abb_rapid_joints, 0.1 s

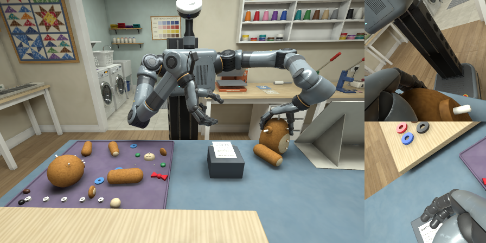R joints 31 23 -19 131 40 -105 133, 537 -40 244, 21 86 -46, 50 -50 -70, 63, tips 17 7 123, 27 86 125, 6 87 125, -13 40 66. L joints 71 73 -71 93 128 -97 -110, 493 279 111, -1 0 -100, 82 57 -1, 95, tips 13 8 123, 29 -101 124, 6 -105 125, -17 -99 122. Torso joints 624. Base. Camera 1069 -289 469, -88 21 -42, 24 97 -2
T_ROB_R: MoveAbsJ [31.4,23.0,-18.5,130.9,40.1,-105.4,133.0], vmax, fine, tool0;
T_ROB_R: g_MoveTo 62.8;
T_ROB_R: Set_thumb [17.1,7.0,123.4];
T_ROB_R: Set_index [27.1,86.0,124.9];
T_ROB_R: Set_middle [5.6,86.6,124.8];
T_ROB_R: Set_ring [-13.1,40.3,66.4];
T_ROB_L: MoveAbsJ [70.7,73.4,-70.9,93.4,128.4,-97.1,-110.1], vmax, fine, tool0;
T_ROB_L: g_MoveTo 95.1;
T_ROB_L: Set_thumb [12.6,8.2,122.8];
T_ROB_L: Set_index [28.6,-101.4,124.4];
T_ROB_L: Set_middle [5.6,-105.3,124.6];
T_ROB_L: Set_ring [-17.3,-99.4,121.5];
Set_torso [624.2];
Set_base [0.0,0.0,0.0];

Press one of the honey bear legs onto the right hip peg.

T_ROB_R: MoveAbsJ [39.4,37.6,-16.3,124.4,54.4,-102.2,124.4], vmax, fine, tool0;
T_ROB_R: g_MoveTo 62.9;
T_ROB_R: Set_thumb [17.1,6.6,123.3];
T_ROB_R: Set_index [27.0,86.5,124.9];
T_ROB_R: Set_middle [5.6,86.7,124.8];
T_ROB_R: Set_ring [-13.4,40.9,65.8];
T_ROB_L: MoveAbsJ [69.4,77.8,-70.5,96.4,131.7,-88.5,-98.8], vmax, fine, tool0;
T_ROB_L: g_MoveTo 80.6;
T_ROB_L: Set_thumb [18.8,-48.6,119.8];
T_ROB_L: Set_index [26.6,-69.1,126.4];
T_ROB_L: Set_middle [5.6,-85.2,124.3];
T_ROB_L: Set_ring [-17.2,-93.0,122.5];
